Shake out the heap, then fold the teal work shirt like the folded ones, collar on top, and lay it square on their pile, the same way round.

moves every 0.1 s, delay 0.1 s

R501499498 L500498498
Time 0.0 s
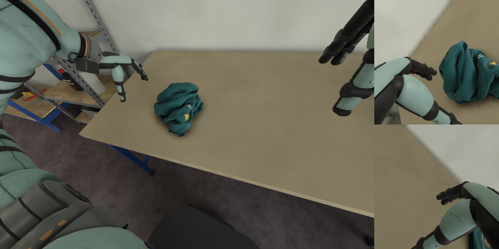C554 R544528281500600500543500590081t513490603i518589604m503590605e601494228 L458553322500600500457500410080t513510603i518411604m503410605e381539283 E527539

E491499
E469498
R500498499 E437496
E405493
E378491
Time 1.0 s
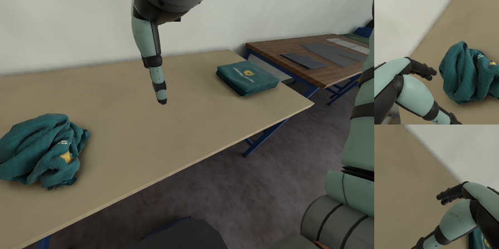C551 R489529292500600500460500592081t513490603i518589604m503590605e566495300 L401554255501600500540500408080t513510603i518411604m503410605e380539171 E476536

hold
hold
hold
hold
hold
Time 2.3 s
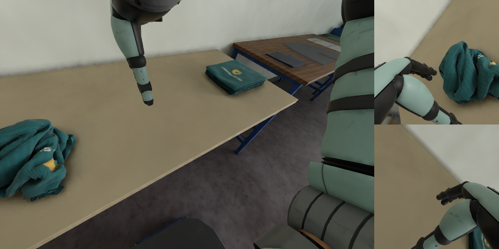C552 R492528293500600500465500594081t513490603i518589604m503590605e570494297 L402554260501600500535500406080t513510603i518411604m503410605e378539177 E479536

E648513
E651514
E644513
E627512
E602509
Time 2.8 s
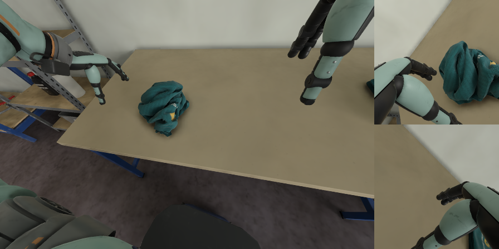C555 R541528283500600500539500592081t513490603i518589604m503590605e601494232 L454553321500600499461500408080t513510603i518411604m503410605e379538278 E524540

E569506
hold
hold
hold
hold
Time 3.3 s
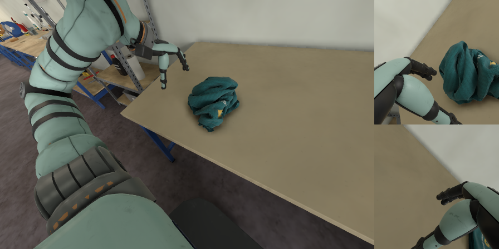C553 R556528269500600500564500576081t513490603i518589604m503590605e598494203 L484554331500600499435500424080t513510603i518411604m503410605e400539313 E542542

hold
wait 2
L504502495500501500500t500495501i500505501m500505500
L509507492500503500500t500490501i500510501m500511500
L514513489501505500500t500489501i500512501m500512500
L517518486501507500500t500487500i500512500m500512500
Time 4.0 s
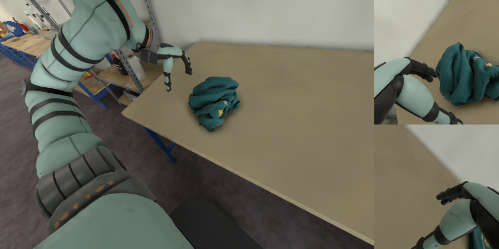C553 R556528269500600500565500576081t513490603i518589604m503590605e598494203 L487556329500600499433500426073t513504605i518419606m503418605e401538313 E542542

L519523485500508500500i500506500
L519526485500509500500t500491500i500505500m500503500
L518529487500510499500t500498500i500501500m500502500
L516532489500510499500t500496500i500502500
L513534492500508499500t501483498i500510499m500507499
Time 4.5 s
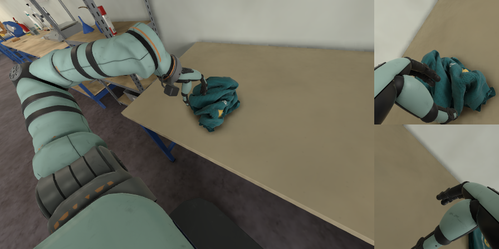C553 R556528269500600500565500576081t513490603i518589604m503590605e598494203 L497571323500600500422500438052t513492605i518428606m503427605e404531314 E542542

L510535495500505499500t500499500i500501500m500502500
L507533496500503499500t500495500i500504500m500504500
L505529497t499508500i500497500m500500501
L503522498
L501516499t500505500m500499500
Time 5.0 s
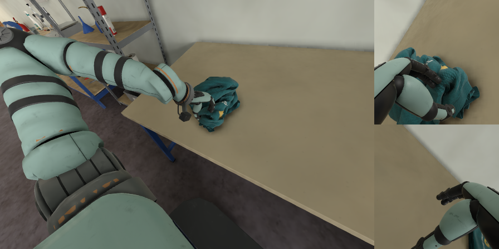C553 R556528269500600500565500576081t513490603i518589604m503590605e598494203 L502590321500600500418500443043t513487604i518432605m503431605e413516314 E542542

L500508499
L500501499
hold
hold
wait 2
L499497499
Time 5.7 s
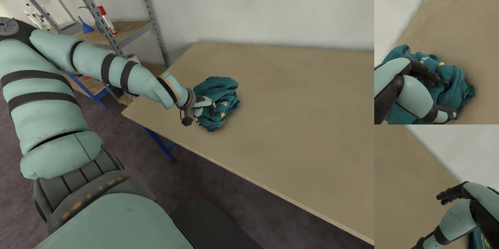C553 R556528269500600500565500576081t513490603i518589604m503590605e598494203 L502593321500600500418500443048t513491604i518431605m503430605e417514314 E542542

L499496499
hold
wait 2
L499499498
L499501498500501501500
L499503498
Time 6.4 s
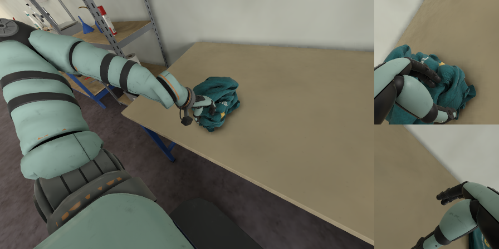C553 R556528269500600500565500576081t513490603i518589604m503590605e598494203 L502593321500600500418500443048t513491604i518431605m503430605e417514314 E542542

L499504498501501500500
L498504498500502500500
L498504498500502500500
L499504498
L499504498500501500500
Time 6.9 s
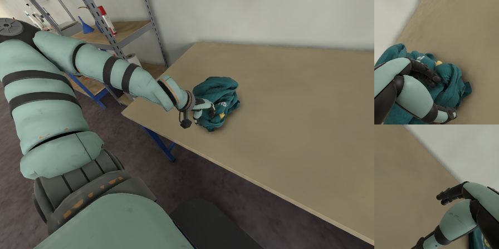C553 R556528269500600500565500576081t513490603i518589604m503590605e598494203 L501596320500600500416500446048t513491604i518430605m503430605e418514315 E542542

L499503498
L499504498500501500500
L499504499
L499504499500501500500
L499504499
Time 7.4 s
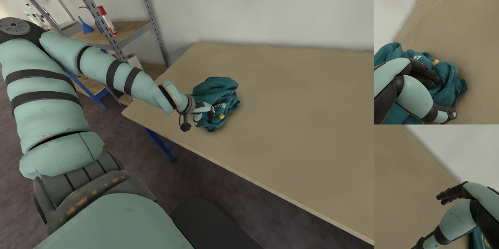C553 R556528269500600500565500576081t513490603i518589604m503590605e598494203 L501599320500600500415500447048t513491604i518430605m503430605e419514316 E542542

L499504499
L500504499
L500504499500501501500
L499505499
L499505499500500500500
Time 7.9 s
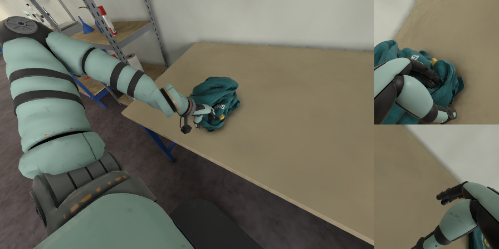C553 R556528269500600500565500576081t513490603i518589604m503590605e598494203 L501601320500600500414500448048t513491604i518430605m504430605e421514317 E542542

L499505499
L499498499500500500500i500501501
hold
hold
Lm500501501
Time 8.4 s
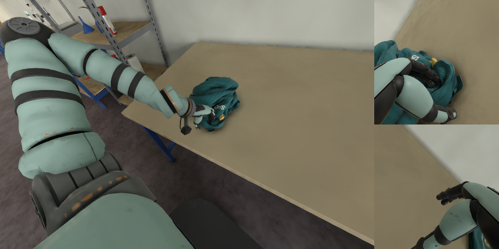C553 R556528269500600500565500576081t513490603i518589604m503590605e598494203 L501602320500600501414501449048t513491604i518430606m503430605e421515317 E542542

hold
Li500501499
hold
hold
L499500499
L499501499
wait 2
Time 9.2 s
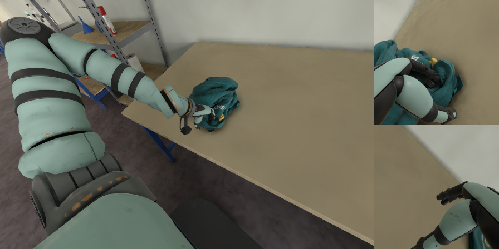C553 R556528269500600500565500576081t513490603i518589604m503590605e598494203 L501602320500600501414501449047t513491604i518431605m504431605e421515317 E542542

hold
L499501499m500499500
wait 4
L499501499i500501501
hold
hold
Lt500498500m500501501
Lt500495500i500504499m500505500
L499500499t500495500
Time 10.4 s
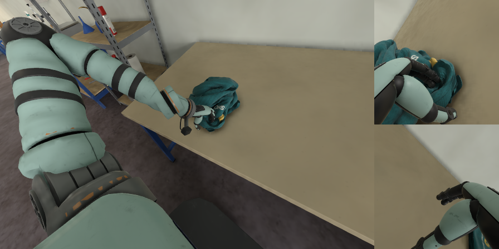C553 R556528269500600500565500576081t513490603i518589604m503590605e598494203 L501603320501600501414501449047t513491604i518431606m504430605e421515317 E542542

Lt500495500i500504499m500505500
Lt500496500i500505500m500504501
Lt500496500m500504500
Lt500496500i500505500m500504500
Lt500496500i500505500m500504500
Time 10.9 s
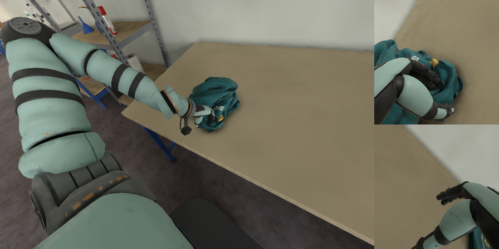C553 R556528269500600500565500576081t513490603i518589604m503590605e598494203 L501603320500600501414501449036t513484604i518436605m504435605e421515317 E542542

Lt500496500m500504501
Lt500496500i500504500m500504501
Lt500496500i500505500m500504501
Lt500496500m500505500
Lt500495500i500505500m500505500
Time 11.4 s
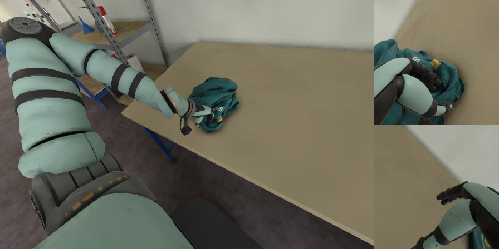C553 R556528269500600500565500576081t513490603i518589604m503590605e598494203 L501603320500600501414501449025t513479605i518441605m503440605e421515317 E542542

Li500505500m500505500
Lt500495500i500506500m500505500
Lt500495500i500506500
Lt500494499i500507499m500505500
Lt500493499i500507499
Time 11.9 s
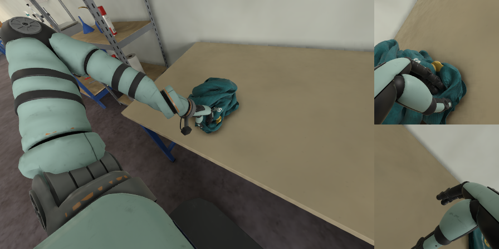C553 R556528269500600500565500576081t513490603i518589604m503590605e598494203 L501603320500600501414501449017t513475605i518446606m503445605e421515317 E542542

Lt500493499i500507499m500505500
Li500506499m500499500
Li500507500m500499500
Lt500498500i500507500
L499500499t500499499i500507499
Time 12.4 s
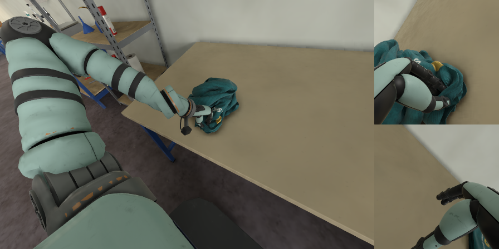C553 R556528269500600500565500576081t513490603i518589604m503590605e598494203 L501603320500600501414501449010t512472605i518453607m503446605e422515317 E542542

Lt501497499i500508498
Lt502485495i499510496m500504499
Lt503471488i498517492m500508497
Lt505462479i497523486m500511495
Lt506465481
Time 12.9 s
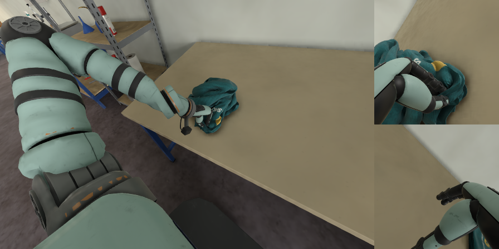C553 R556528269500600500565500576081t513490603i518589604m503590605e598494203 L501603320500600501414501449003t512470604i518458605m503450603e422515317 E542542

Lt506466481m501506498
hold
Li497525486
L499500499m500506498
hold
Lt506466481
hold
hold
Li496526485m500506497
hold
hold
hold
Lt506465480
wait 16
L500492500
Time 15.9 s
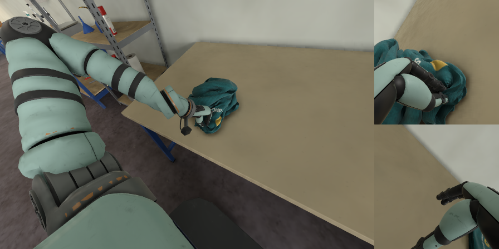C553 R556528269500600500565500576081t513490603i518589604m503590605e598494203 L501603320500600501414500449000t512468604i518457606m504453603e422515317 E542542

L501484501
L502475502500499501500m500507497
L503466503
L505459504500499500500
L506456505500500499500e487501493
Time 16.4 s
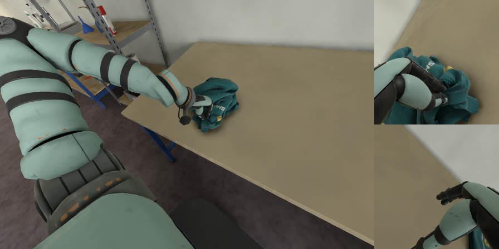C553 R556528269500600500565500576081t513490603i518589604m503590605e598494203 L502591322499600500415500448001t512468604i519457606m503452603e417513314 E542542

L507456507501500498500
L509457509502499497500
L512457510502498497500
L514458511502498497500
L515459511503499496500
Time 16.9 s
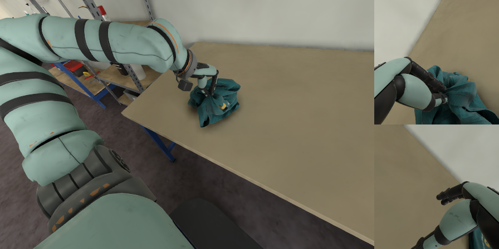C553 R556528269500600500565500576081t513490603i518589604m503590605e598494203 L508567327504600503416505446001t512468604i519457606m503452603e413511310 E542542

L515459512503499496500
L515460513502499497500
L516461512502499497500
L517460511503499496500
L516459511503499496500
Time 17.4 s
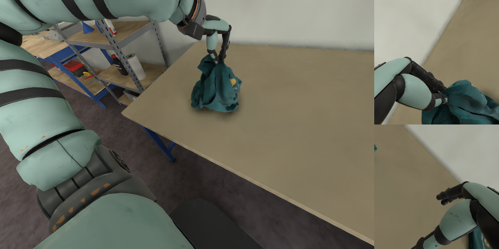C553 R556528269500600500565500576081t513490603i518589604m503590605e598494203 L517546335510599507417512445001t512468604i519457606m503452603e420501305 E542542

L514458510504498495500
L513458508505497493500
L512458507507497491500e508494497
L512458507508497490500e506499502
L511458507507497490500
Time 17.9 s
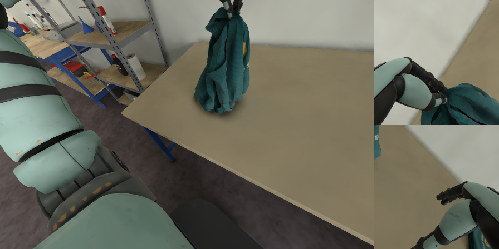C553 R556528269500600500565500576081t513490603i518589604m503590605e598494203 L525523341521596516422527443001t512467604i519457606m503452603e425495302 E542542

L511458506507497490500e508496499
L511461504507498491500e509497501
L510465503507498492500e509497500
L507472503506498493500e507498500
L505480501504498495500e506500503
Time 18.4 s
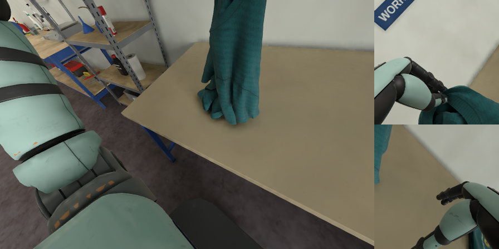C553 R556528269500600500565500576081t513490603i518589604m503590605e598494203 L531503345535589529431546444001t512467604i519457606m503452603e429493302 E542542

L502489500502499497500
hold
hold
hold
hold
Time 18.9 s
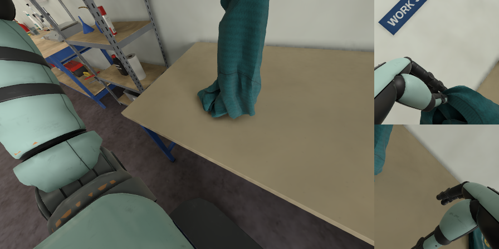C553 R556528269500600500565500576081t513490603i518589604m503590605e598494203 L532499346538587532433550445001t512467604i519457606m503452604e430493302 E542542

hold
L500499497
hold
hold
hold
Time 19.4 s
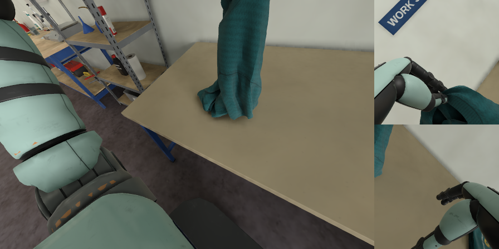C553 R556528269500600500565500576081t513490603i518589604m503590605e598494203 L533500345538587532433550445001t512467604i519457606m503452604e430493302 E542542

hold
hold
hold
hold
hold
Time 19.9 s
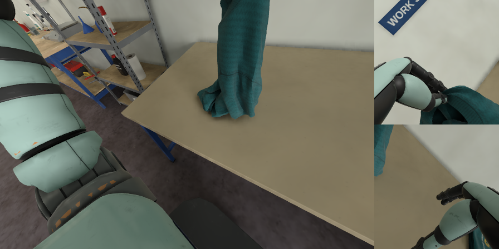C553 R556528269500600500565500576081t513490603i518589604m503590605e598494203 L533500345538587532433550445001t512467604i519457606m503452604e430493302 E542542

hold
hold
hold
hold
R499496498 L499494497
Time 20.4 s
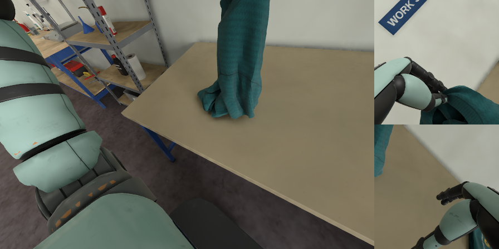C553 R556528269500600500565500576081t513490603i518589604m503590605e598494203 L533500345538587532433550445001t512467604i519457606m503452604e430493302 E542542

R499490497e498493498 L498489496e501490497
R499484497e497486496 L498483496e500482494
R498480497501500499500e496480495 L498478496501500499500e500475493
R498478497e496478495 L498477497e502473493
R499473498e495476494 L499473498e503471492
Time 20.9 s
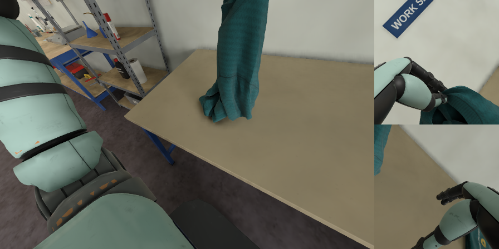C552 R559529271501600501565499576081t513490603i518589604m503590605e599496204 L535500348539586532433551445001t512467604i519457606m503452604e433495304 E542542

R500472499e495477494 L500472499e505472492
R501475499e495478494 L500475499e504474493
R501479499e496480495 L500478499e503476494
R500481499e497481496 L500480498e502477495
R499480499e497481496 L500479498e502477495
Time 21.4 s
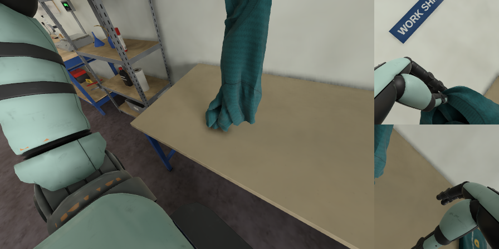C550 R565530277501600500566499575081t513490603i518589604m503590605e601498206 L541501354539586532433550446001t512467604i519457606m503452604e440494306 E542542

R499480498e497481496 L500480498e503478496
R500480498e497481496 L500479499e503479497
R501480499e497481497 L500479499e502480499
R501479499e497480497 L500479498e502481501
R500479499e497480497 L500478499e502482502
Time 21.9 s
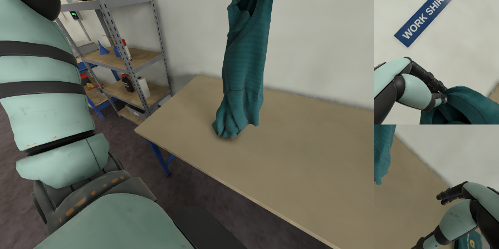C547 R569533282501600500566499575081t513490603i518589604m503590605e603500209 L547504359539586532432550446001t512467604i519457606m503452603e445496310 E542542

R500479499e497480497 L500479499e502483503
R500478499e496479497 L500478499e503484503
R500479499e497481498 L500478499e503485503
R500481499e498482499 L500480499e502486504
R500480499e497481498 L500480499e502486504
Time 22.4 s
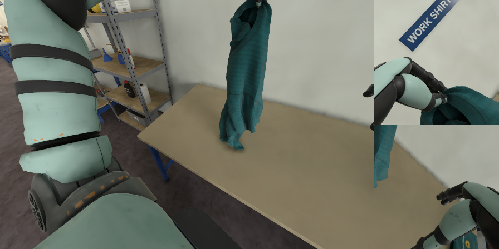C546 R574534287501600500566499575081t513490603i518589604m503590605e605501211 L551505363539586532432550446001t512467604i519457606m503452603e450499315 E542542

R500480499e497481498 L500480499e503486504
R500481499500500501500e498482499 L500481499e503487505
R500481499e499482499 L500481499500500500500e503487505
R501484499500500500500e499483500 L501484499e502488505
R501490499e500488501 L501490499e501491505
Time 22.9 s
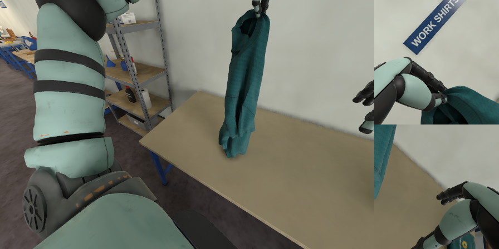C544 R577536290500600500566500575081t513490603i518589604m503590605e606502213 L554507367539587532432550446001t512467604i519457606m503452604e453503321 E542542

R500495499e500494501 L500495499499500500500e501497504
R500498499
hold
hold
hold
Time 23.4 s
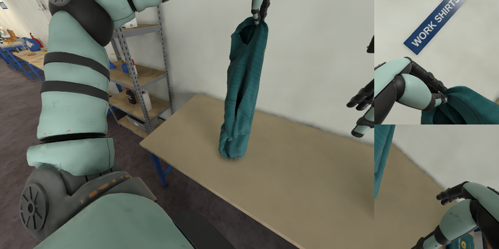C544 R578539291500600500566500575081t513490603i518589604m503590605e607502213 L555510368539587531432549446001t512467604i519457606m503452604e454505323 E542542

hold
hold
hold
E488492
E463475
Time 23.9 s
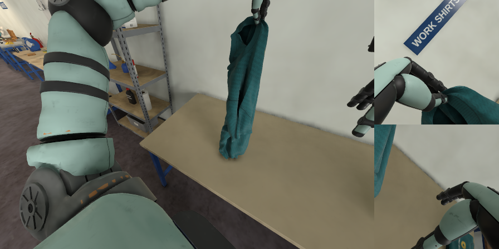C544 R578538291500600500566500575081t513490603i518589604m503590605e607502214 L555509368539587531432549445001t512467604i519457606m503452604e454505323 E542542

L500498498 E437456
E425448
E436455
hold
hold
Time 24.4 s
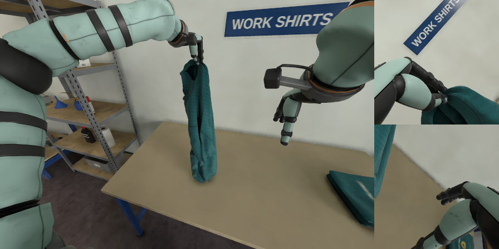C532 R554543310500600500540500592081t513490603i518589604m503590605e606507245 L509515376527587541452549427001t512467604i519457606m503452604e427510302 E524529

hold
hold
hold
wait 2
R497500500501501502500t500505501i500495501m500495500 L500497498500499500500
R494501503503503504500t500510501i500490501m500489500 L500497498500498500500e502503503
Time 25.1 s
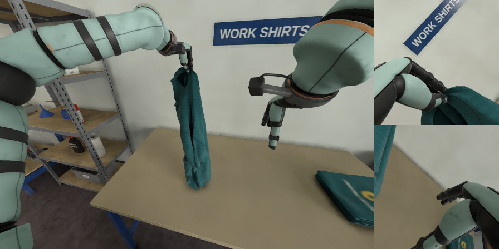C530 R551544311500600500537500593081t513490603i518589604m503590605e605508248 L504515376526587542455549426001t512467604i519457606m503452604e424510299 E522528

R491503506505505505500t500511501i500488501m500488500 L500497498500497500500e501507507
R489504508507506507500t500513500i500488500m500488500 L499497499500496500500e501509508
R486505509508506509500t500503500i500499500m500499500 L499497499501496500500e501510509
R484506510508507510500t500515500i500491500m500495500 L499498498501497500500e501510508
R485505511509508510500t500503500i500497500m500496500 L499497498e501507505
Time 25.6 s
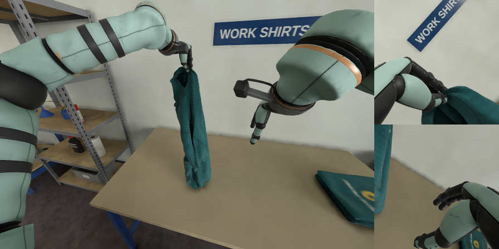C530 R544547317487598512546495589060t513504605i518575606m503576605e604511253 L503515376523587544460550423001t511467604i519457606m503452604e425514302 E522528

R484506511509507510500t500503500 L499497498500498500500e501504503
R484506511509507510500t500505500i500498500 L499497498
R484506510509508509500t501517498i500490499m500495499 L499497498500498499500
R484507510509508509500t500503500i500498500m500498500 L498497498500498499500
R484507510509507510500t500494500i500502500 L498497498500498500500
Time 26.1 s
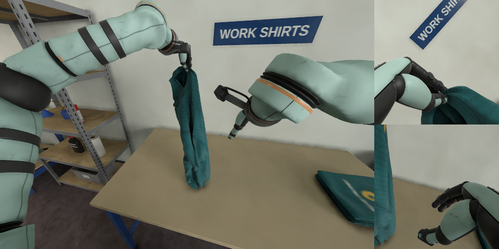C530 R535551324473591530560491579038t513518604i518566605m503570605e601515260 L503514376522587545463550422001t511467604i519457606m503452604e425515303 E522528

R484507511509507510500i500506500m500501500 L499498498500498500500
R485507511509507510500m500501500 L499497498
R484506511509508510500 L499497499500498500500
R484506510509508510500 L499497499
R484507510509507510500e483503511 L499497498501499500500
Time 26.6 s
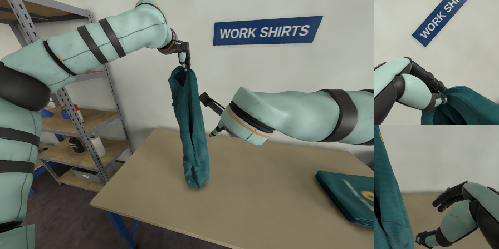C530 R525555332462579549573492568050t513509605i518571605m503570605e595521268 L502514376520587545466550420001t511467604i519457606m503452604e425515303 E522528

R484508510508507510500e480498509 L500497497501499500500
R484507510509508510500e479498509 L500498497
R484506510509508509500e478499509 L500498498500499500500
R485506510508507509500e478499508 L500498498
R487505508507506508500e481498506 L501498498500499499500
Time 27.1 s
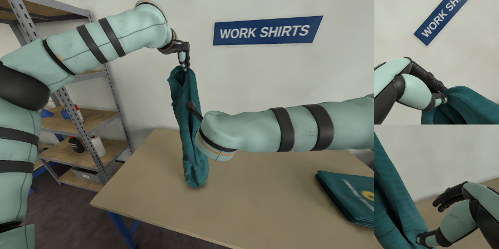C530 R516559339458562566583497556050t513508605i518571605m503570605e584520273 L501514376520587546467550420001t511467604i519457606m503452604e425514303 E522528

R491503506506505506500e484499505
R494502503504503504500e488499503 L500497497500499500500
R497500500502502502500
hold
hold
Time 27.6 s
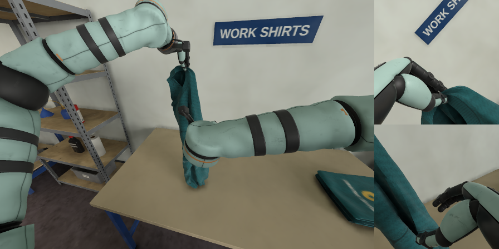C530 R512561342457553573586500550050t513508605i518571605m503570605e576519275 L501514376519587546468550419001t511467604i519457606m503452604e425514302 E522528

hold
R501499499
hold
hold
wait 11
R497499499500501500500
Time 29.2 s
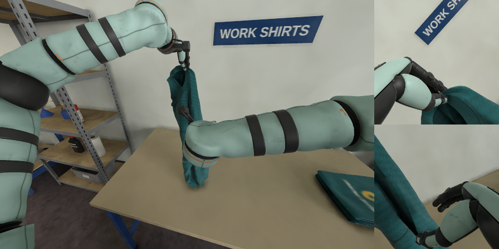C530 R512561342458553573586500550050t513508605i518571605m503570605e576519275 L501514376519587546468550419001t511467604i519457606m503452604e425514302 E522528

R494501501500502500500e487498502
R491503504499504500500e480494501
R488505506498505500500e473494501
R486506508499506499500e469497502
R486507509499507499500e467499502
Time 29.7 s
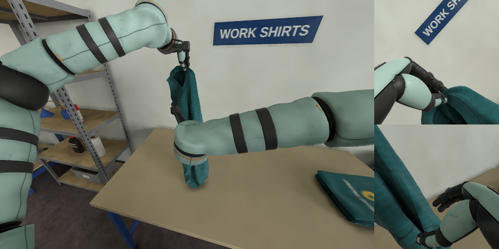C530 R507563345461555574589501546050t513508605i518571605m503570605e568517276 L501514376519587546468550419001t511467604i519457606m503452604e425514302 E522528

R487507510498507500500e467502502 L501498498
R487508511498506499500
R489508512499504499500e480517507
R492508513e489523510
R493509514e494525510
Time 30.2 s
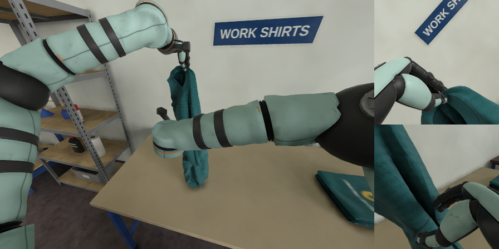C530 R500568352471558577594500535050t513508605i518571605m503570605e552521278 L501514376519587546468550419001t511467604i519457606m503452604e425514302 E522528

R495509515e494525509
R496507514e494524508
R497507512e498523506
R498505509e497519505
R500503506e498513503
